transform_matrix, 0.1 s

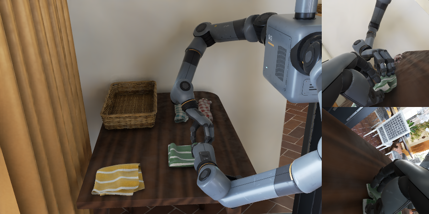R 380 -16 18, 18 32 -93, -78 63 6, 33, tips 15 20 123, 25 68 124, 6 70 125, -15 70 121. L 387 110 28, 3 -71 -70, -4 70 -71, 17, tips 17 -30 124, 25 -63 125, 6 -64 125, -14 -63 121. Base. Camera 538 1063 648, -1 -92 -40, -100 3 -4
right matrix: -0.604 -0.776 0.184 0.380 -0.710 0.628 0.319 -0.016 -0.363 0.062 -0.930 0.018; gripper: 0.033; thumb: 0.015 0.020 0.123; index: 0.025 0.068 0.124; middle: 0.006 0.070 0.125; ring: -0.015 0.070 0.121
left matrix: -0.999 -0.039 0.033 0.387 -0.051 0.702 -0.710 0.110 0.005 -0.711 -0.703 0.028; gripper: 0.017; thumb: 0.017 -0.030 0.124; index: 0.025 -0.063 0.125; middle: 0.006 -0.064 0.125; ring: -0.014 -0.063 0.121
base: 0.000 0.000 0.000

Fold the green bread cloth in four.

right matrix: -0.610 -0.770 0.185 0.378 -0.708 0.635 0.309 -0.018 -0.356 0.058 -0.933 0.011; gripper: 0.007; thumb: 0.018 0.042 0.118; index: 0.024 0.059 0.122; middle: 0.006 0.063 0.123; ring: -0.014 0.065 0.121
left matrix: -0.999 -0.040 0.032 0.388 -0.051 0.702 -0.710 0.110 0.006 -0.711 -0.704 0.028; thumb: 0.017 -0.029 0.124; ring: -0.015 -0.064 0.121
base: 0.000 0.000 -0.001
